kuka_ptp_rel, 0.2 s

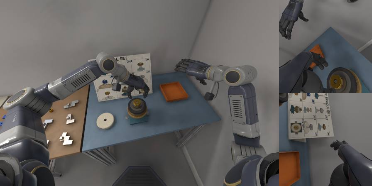R joints 57 50 -45 106 56 -75 -50, 561 -278 260, 59 -20 -78, 54 82 20, 96, tips 15 -36 106, 21 130 107, 4 130 108, -13 131 104, -31 125 83. L joints 32 79 -75 93 93 -70 -22, 462 9 209, 0 0 -100, -17 98 0, 58, tips 15 -11 124, 24 -83 125, 6 -83 125, -10 -40 66, -22 -39 60. Torso joints 627. Base. Head 0 49. Camera 112 -1 635, 66 0 -75, 0 -100 0

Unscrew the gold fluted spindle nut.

R: PTP_REL {A1 -0.02, A2 0.01, A3 0.00, A4 -0.09, A5 0.02, A6 0.04, A7 -0.05}
L: PTP_REL {A1 -1.11, A2 -0.98, A3 0.71, A4 -2.88, A5 2.81, A6 -2.26, A7 -7.79}
L: GRIP(58.0)
